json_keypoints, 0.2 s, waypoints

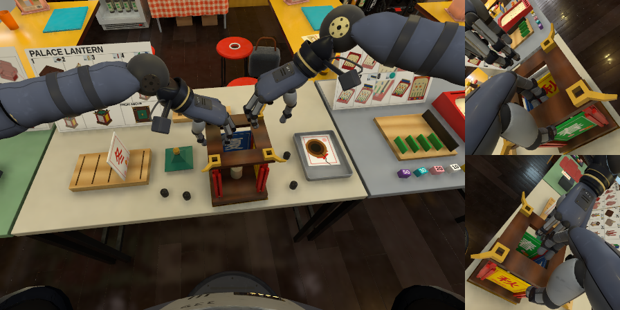R 487 -89 298, 0 0 -100, -14 99 0, 52, tips 15 14 125, 23 81 126, 6 80 125, -10 40 66, -21 39 60. L 468 45 243, 0 0 -100, -14 99 0, 33, tips 15 -23 125, 24 -71 125, 5 -71 126, -10 -43 56, -22 -42 51. Base. Head 0 56. Camera 121 -1 693, 56 0 -83, 0 -100 0
{"right": {"points": [487.4, -89.5, 417.9, 492.2, -124.8, 297.8, 482.4, -53.6, 298.0], "thumb": [15.2, 13.6, 124.5], "index": [23.3, 80.6, 125.7], "middle": [6.2, 80.3, 125.5], "ring": [-9.7, 40.0, 66.0], "little": [-21.5, 38.8, 59.5]}, "left": {"points": [467.2, 45.0, 363.1, 463.9, 71.2, 243.1, 471.5, 18.5, 243.2], "thumb": [14.8, -22.6, 124.6], "index": [23.9, -70.8, 125.2], "middle": [5.3, -70.8, 125.5], "ring": [-10.5, -43.0, 55.7], "little": [-21.8, -41.6, 51.1]}, "base": [0.0, 0.0, 0.000], "head": [-0.002, 0.978]}

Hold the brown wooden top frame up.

{"right": {"points": [487.6, -88.5, 417.8, 492.4, -123.7, 297.7, 482.7, -52.6, 297.9], "thumb": [15.3, 13.4, 124.5], "index": [23.3, 80.7, 125.8], "ring": [-9.8, 39.9, 66.0], "little": [-21.0, 39.0, 59.0]}, "left": {"points": [467.4, 46.1, 363.8, 465.2, 64.7, 243.7, 470.7, 26.4, 243.9], "thumb": [16.5, -49.5, 116.7], "index": [22.3, -57.5, 121.5], "middle": [5.7, -55.4, 119.7], "ring": [-10.7, -43.3, 55.3], "little": [-21.3, -41.5, 51.1]}}
